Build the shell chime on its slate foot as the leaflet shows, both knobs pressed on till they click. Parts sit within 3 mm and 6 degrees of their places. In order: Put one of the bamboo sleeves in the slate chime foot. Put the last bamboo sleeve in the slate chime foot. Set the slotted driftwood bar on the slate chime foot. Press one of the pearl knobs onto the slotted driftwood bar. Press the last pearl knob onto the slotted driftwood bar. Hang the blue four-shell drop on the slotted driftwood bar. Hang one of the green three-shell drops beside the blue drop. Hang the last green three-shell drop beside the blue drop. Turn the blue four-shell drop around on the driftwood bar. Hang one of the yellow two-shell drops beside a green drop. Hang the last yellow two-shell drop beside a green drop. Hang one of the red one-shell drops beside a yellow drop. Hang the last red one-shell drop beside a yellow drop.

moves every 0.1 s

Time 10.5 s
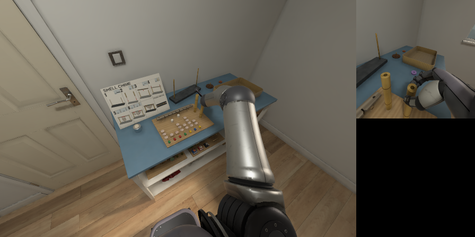C547 R546631412470579554587500549023t513521604i520556606m505557605r491534555e542553316 E477547

Ri500494500m500495500
Rt500504500i500494500m500495500
Rt500504500i500494500m500495500
Rt500499500m500499500
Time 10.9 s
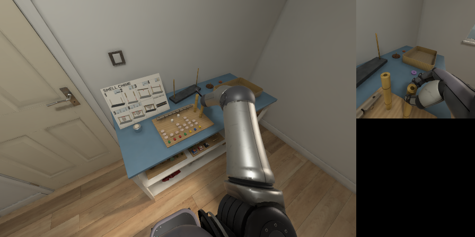C547 R546631412470579554587500549016t513523605i520551606m505553606r491534555e542553316 E477547

Rt500504499i500498499m500498499r500500499
Rr500500498
Rt500507499i500498499m500497499
Rr500500498
Rr500500498
Rr500500498
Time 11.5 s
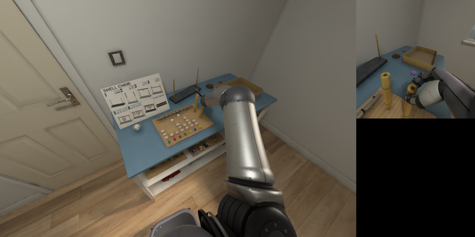C547 R546631412470579554587500549015t513523605i520550606m506553606r491534552e542553316 E477547

Rr500501498
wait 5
R500487499
R500476499
R500466499
